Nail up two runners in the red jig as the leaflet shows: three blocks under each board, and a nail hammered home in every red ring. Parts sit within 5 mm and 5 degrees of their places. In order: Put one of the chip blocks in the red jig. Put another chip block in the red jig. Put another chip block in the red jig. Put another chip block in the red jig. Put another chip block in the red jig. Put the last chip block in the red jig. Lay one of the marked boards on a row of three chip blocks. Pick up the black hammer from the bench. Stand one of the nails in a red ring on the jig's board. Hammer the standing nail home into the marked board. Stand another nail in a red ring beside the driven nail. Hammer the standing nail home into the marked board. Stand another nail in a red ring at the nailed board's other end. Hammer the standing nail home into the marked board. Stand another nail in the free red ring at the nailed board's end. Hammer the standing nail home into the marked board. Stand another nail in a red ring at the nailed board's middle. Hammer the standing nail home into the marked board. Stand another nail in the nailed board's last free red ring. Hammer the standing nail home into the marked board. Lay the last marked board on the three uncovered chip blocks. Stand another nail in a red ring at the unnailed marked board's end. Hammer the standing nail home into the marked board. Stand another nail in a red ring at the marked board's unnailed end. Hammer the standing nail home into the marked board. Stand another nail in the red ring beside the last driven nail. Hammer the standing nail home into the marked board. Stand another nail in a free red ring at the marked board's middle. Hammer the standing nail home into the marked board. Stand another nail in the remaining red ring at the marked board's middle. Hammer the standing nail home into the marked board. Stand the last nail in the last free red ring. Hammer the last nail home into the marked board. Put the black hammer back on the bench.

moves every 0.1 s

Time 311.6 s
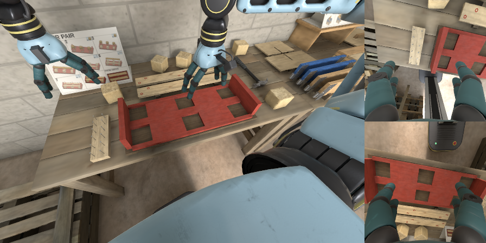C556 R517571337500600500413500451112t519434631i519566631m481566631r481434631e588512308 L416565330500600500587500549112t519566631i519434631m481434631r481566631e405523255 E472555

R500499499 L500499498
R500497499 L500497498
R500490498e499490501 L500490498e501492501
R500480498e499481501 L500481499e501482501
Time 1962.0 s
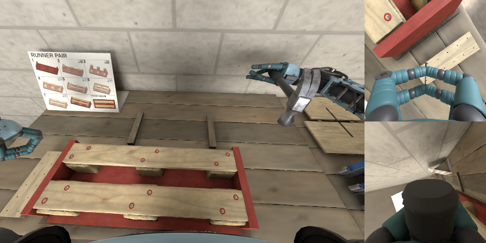C551 R570565371406500534489595470000t519524626i519534641m481509639r481490640e616552277 L367606301522597486440502420000t519505608i519496608m481495608r481504608e373554234 E500550

Rm499491498 L452521487493480492500
Rm499491498 L453522487494480492500
Rm499492498 L458524488494480491500
Rm499492498 L465526489495481492500
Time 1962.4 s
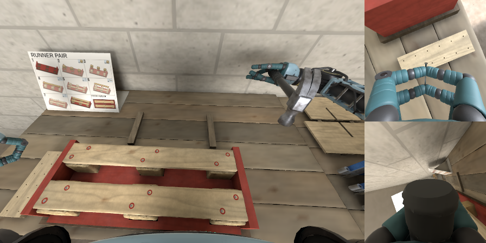C551 R570565371406500534489595470000t519524627i519534641m481510639r481490640e616552276 L352614297537592486461501408000t519505608i519496608m481495608r481504608e374552240 E500550

Rm499492498 L477520492497486495500
Rt499532463m499492498
Rm499492498 L496503498500497500500
Rm499492498
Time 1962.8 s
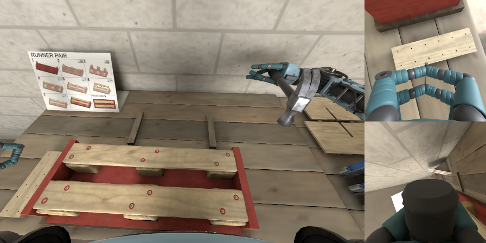C551 R570565371406500534489595470000t518524626i519534641m481509639r481490640e616552276 L347618296541590488470501404000t519505608i519496608m481495608r481504608e374551246 E500550

Rt500532463m499493499 L500499499500500501500
Rm499493499
Rm499492499
Rm499491498 L500500499500499500500
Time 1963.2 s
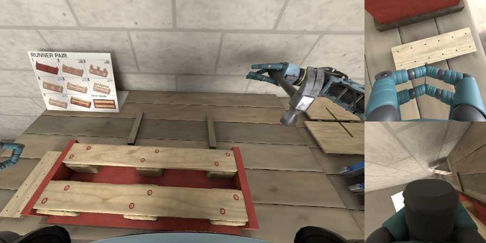C551 R570565371406500534489595470000t518524627i519534641m481514640r481490640e616552276 L347618296540591488470500405000t519505608i519496608m481495608r481504608e374551246 E500550

Rm499491498 L499509498500494498500
Rm499490498 L498521497499487495500
Rm499490498 L498532497498482492500
Rm499489498 L499536497498480492500
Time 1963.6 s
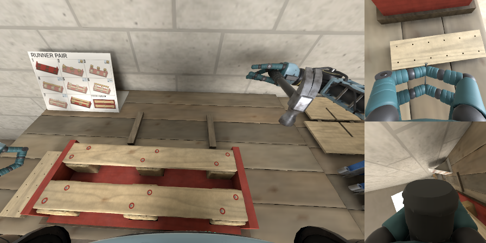C551 R570565371406500534489595470000t518524627i519534641m481514640r481490640e616552277 L347626295548587493485500401000t519505608i519496608m481495608r481504608e375553250 E500550

Rt501532463m499489498 L501531498499484494500
Rm499488497 L503523498500490497500e503516506
Rm499488498 L503513498
Rm499488497 L502506498
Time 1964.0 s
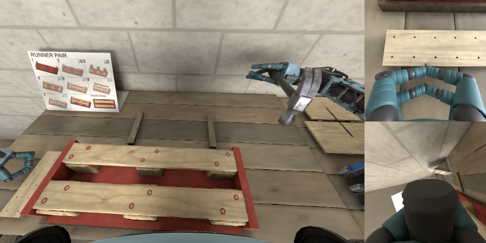C551 R570565371406500534489595470000t519524627i519534641m481513640r481490640e616552276 L348634295552585498497500400000t519505608i519496608m481495608r481504608e377558254 E500550

Rm499487497
Rm499487497
Rm499488497
Rt500532463m499487497
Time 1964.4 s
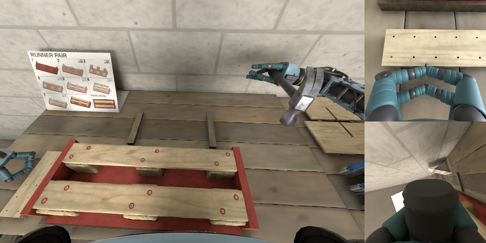C551 R570565371406500534489595470000t519524627i519534641m481510640r481490640e616552276 L348634295552585498497500400000t519505608i519496608m481495608r481504608e377558254 E500550

Rm499488497
Rm499488497 L501499499
Rm499487496 L502498499
Rm499488496
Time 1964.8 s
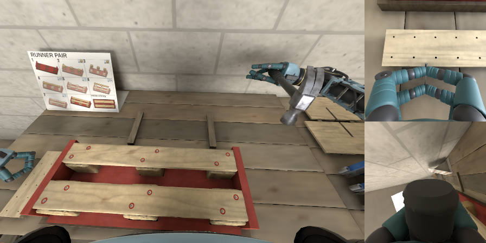C551 R570565371406500534489595470000t519524627i519534641m481508639r481490640e616552276 L348634295552585498497500400000t519505608i519496608m481495608r481504608e376558254 E500550

Rm499490497
Rm499490497
Rm499490497 Lt500499499i500500501m500502499r500496496
Rm499490497
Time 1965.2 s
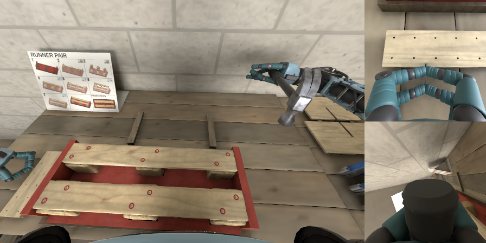C551 R570565371406500534489595470000t519524627i519534641m481506638r481490640e616552276 L348634295552585498497500400000t519505608i519496608m481495608r481504608e376558253 E500550

Rm499491498 L501500499
Rm499492498 L500502499
Rm499492498 L500503500500500499500
Rm499493498 L500504500
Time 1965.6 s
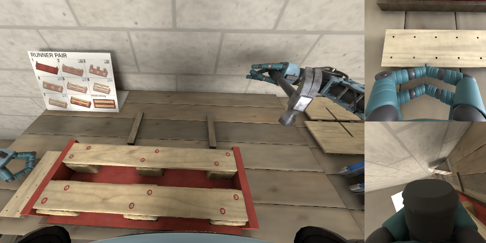C551 R570565371406500534489595470000t519524627i519534641m481507639r481490640e616552276 L348634296553585498497500400000t519505608i519496608m481495608r481504608e377559254 E500550

Rm499494499
Rm499494499
Rm499494499
Rm499492498
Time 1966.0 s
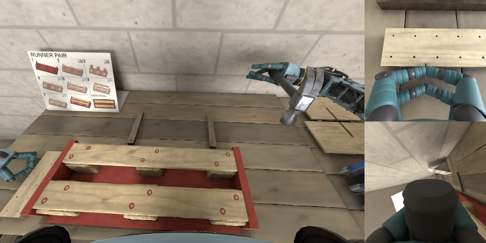C551 R570565371406500534489595470000t519524627i519534641m481513640r481490640e616552276 L348635296553585498497500400000t519505608i519496608m481495608r481504608e377560256 E500550

Rt499532463m499492498 Li500499500m500501500r500498498
Rm499492498 Lt500499500i500499500m500501500r500499500
Rm499491498 Lt500502500i500498500m500498500r500502500
Rt500532463m499491498 Lt500505500i500496500m500496500r500504500
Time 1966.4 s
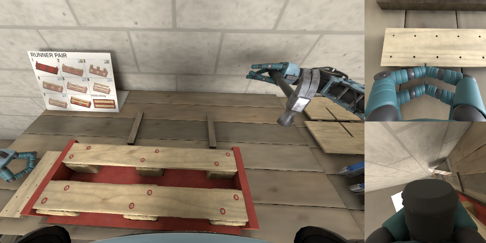C551 R570565371406500534489595470000t518524627i519534641m481511640r481490640e616552276 L348635296553585498497500400000t519506608i519494608m481494608r481505608e377560256 E500550

Rm499490498 Lt500506500i500493500m500493500r500507500
Rm499490498 Lt500505501i500494501
Rm499490498 Lm500496501r500504501
Rm499490498
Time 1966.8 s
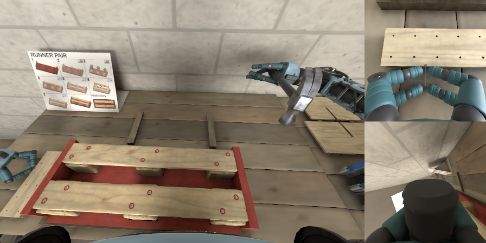C551 R570565371406500534489595470000t518524627i519534641m481512640r481490640e616552276 L348635296553585498497500400007t519512609i519488609m481488608r481511608e377560256 E500550

Rm499489498
Rm499490498 Li500499500
Rm499487497
Rt501532463m499487497
Rm499487497
Rm499489497
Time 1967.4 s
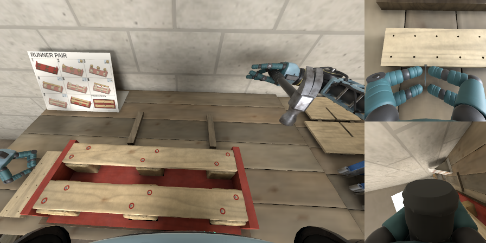C551 R570565371406500534489595470000t519524627i519534641m481510640r481490640e616552276 L348635296553585498497500400008t519512609i519488609m481488609r481512609e377560256 E500550

Rm499490497
Rm499490497 Lt500501500
Rm499491498 L500499498
Rt500532463m499492498 L498496499
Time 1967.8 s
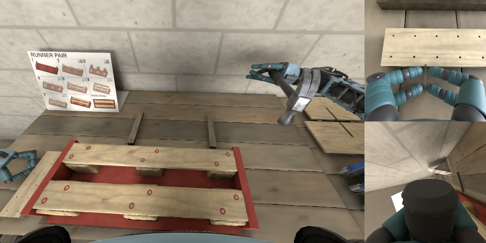C551 R570565371406500534489595470000t519524627i519534641m481509639r481490640e616552276 L348635296553585498497500400009t519513609i519488609m481488609r481512609e377560256 E500550

Rm499492498 L497492499500500501500
Rm499491498 L495487499501502502500r500501500
Rm499491498 L496483498501505504500
Rm499491498 L499481498502510507500
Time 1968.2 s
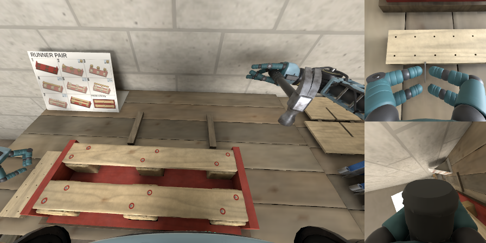C551 R570565371406500534489595470000t519524627i519534641m481510639r481490640e616552276 L346631296550587497493500400009t519513609i519487609m481488609r481512609e377558254 E500550

Rm499492498 L503480499502514511500
Rm499492498 L505480499503516513500
Rm499492498 L505480500504517514500
Rm499492498 L504481499505517514500
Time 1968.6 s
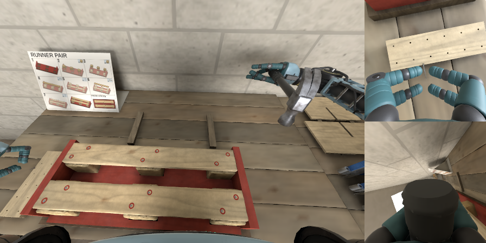C551 R570565371406500534489595470000t519524627i519534641m481510639r481490640e616552277 L347624296534594492474501403009t519513609i519487609m481488609r481513609e374553243 E500550

Rm499492498 L503482499505518514500
Rm499492498 L501484499505517513500
Rm499492498 L500486499506517513500
Rm499491498 L499487499507517512500
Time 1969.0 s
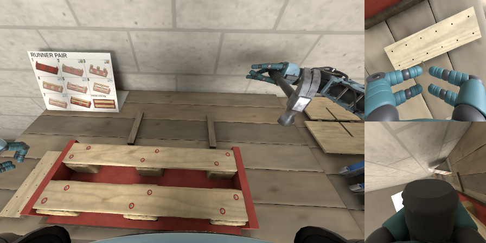C551 R570565371406500534489595470000t519524627i519534641m481509639r481490640e616552276 L347619296517598493454501411009t519513609i519487609m481488609r481513609e373553233 E500550

Rm499491498 L498488499507517512500
Rm499491498 L497489499507517512500
Rm499492499 L497491499506515511500
Rm499492499 L498494499504510507500
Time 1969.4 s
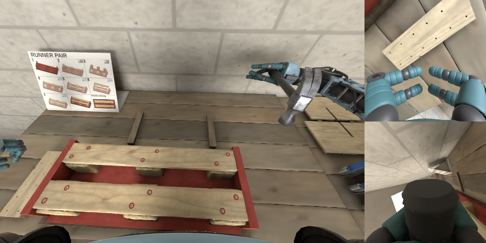C551 R570565371406500534489595470000t519524627i519534641m481511640r481490640e616552277 L346616296503600498439500421009t519513609i519487609m481488609r481513609e374554226 E500550

Rt499532463m499492498
Rm499489498
Rm499488497
Rt500532463m499487497
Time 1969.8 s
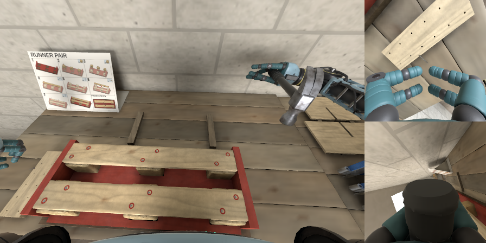C551 R570565371406500534489595470000t518524627i519534641m481512640r481490640e616552277 L346615296500600500436500423009t519513609i519487609m481488609r481513609e374554225 E500550

Rm499488497
Rm499490498
Rm499491498 L500500498
Rm499490498
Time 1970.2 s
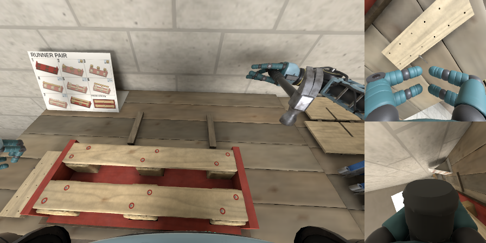C551 R570565371406500534489595470000t518524627i519534641m481512640r481490640e616552277 L346615296500600500436500423009t519513609i519487609m481488609r481513609e374554225 E500550

Rm499490498
Rm499490498 L500500498
Rm499491498
Rt501532463m499490498
Rm499489498
Rm499489498 Lt500503506i500496506m500496506r500504506
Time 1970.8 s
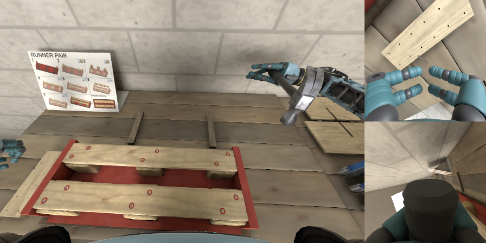C551 R570565371406500534489595470000t519524627i519534641m481514640r481490640e616552277 L346615296500600499436500423009t519513609i519487609m481488609r481513609e374554225 E500550

Rm499488497 Lt500517517i500482517m500482517r500518517
Rm499488497 Lt500535522i500462523m500462523r500538523
Rm499489497 Lt500543515i500455516m500455516r500545516
Rm499487497 Lt500534505i500463506m500463506r500537506
